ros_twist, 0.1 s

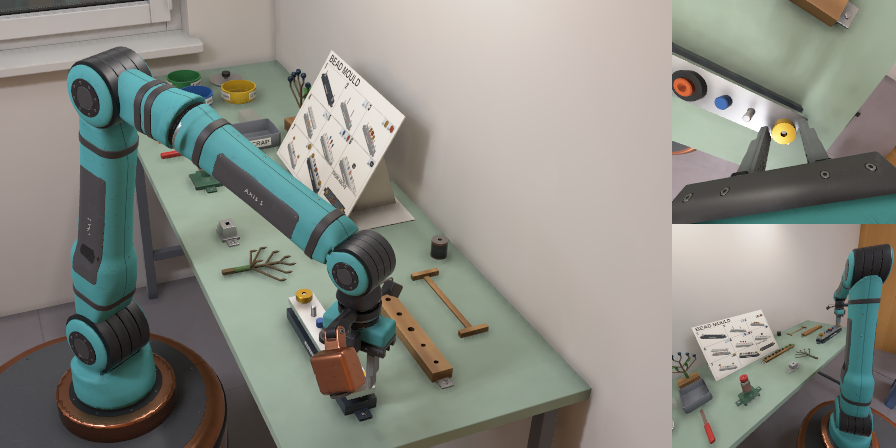R 468 -490 65, 0 0 -100, 73 -68 0, 39. Camera 130 -1571 1050, 23 82 -52, 97 -26 1

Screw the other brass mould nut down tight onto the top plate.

twist: {linear: {x: 0.000, y: 0.000, z: 0.000}, angular: {x: 0.02, y: 0.02, z: 2.06}}
gripper: {position: 0.039}
